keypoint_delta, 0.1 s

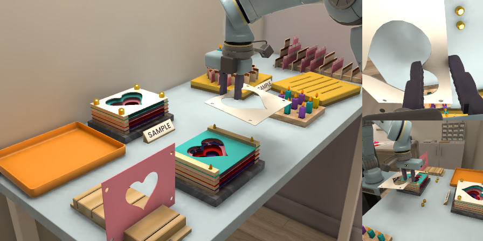R 120 327 842, 0 100 0, -75 0 66, 29. Base. Camera 1264, -1 42 91, 100 2 0

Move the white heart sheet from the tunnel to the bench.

R529526535492500507507500494
